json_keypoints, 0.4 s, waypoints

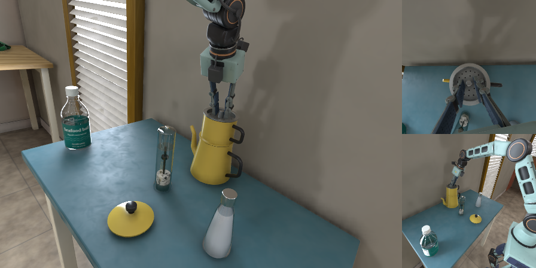R 684 -122 234, 39 3 -92, 8 -100 0, 26. Base. Camera 97 -380 468, 79 42 -45, 53 -84 14
{"arm": {"points": [637.0, -126.5, 344.2, 682.4, -99.4, 234.0, 686.0, -145.2, 233.9]}, "base": [0.0, 0.0, 0.000]}

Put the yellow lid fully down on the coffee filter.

{"arm": {"points": [631.9, -128.4, 376.2, 676.7, -101.2, 265.8, 680.6, -147.0, 265.7]}}
